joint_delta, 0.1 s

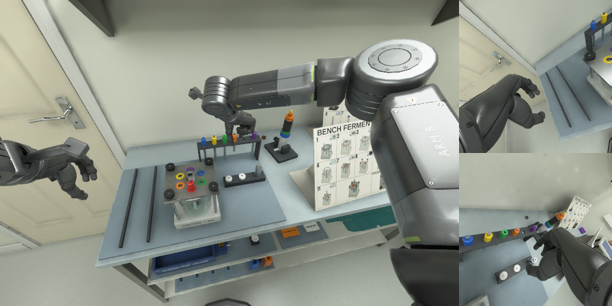R joints 112 21 -116 87 -104 89 -65, 559 -150 1018, 0 -1 -100, 64 -77 0, 23, tips 15 20 124, 16 74 126, 6 43 74, -10 40 66, -22 39 60. L joints 132 65 -122 131 70 -70 74, 416 253 1056, 0 0 -100, -100 -8 -1, 40, tips 15 -19 124, 24 -74 126, 6 -74 125, -10 -40 66, -21 -39 59. Torso joints 308. Base. Head -13 41. Camera 89 -17 1405, 71 -16 -68, -22 -98 1

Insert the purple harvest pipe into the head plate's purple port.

R480522487430479457426501t500500500i500500500m500501499r500500500l500500500 L500500500500500500500499t500500500i500500500m500500500r500500500l500500500 B500500500 E501500
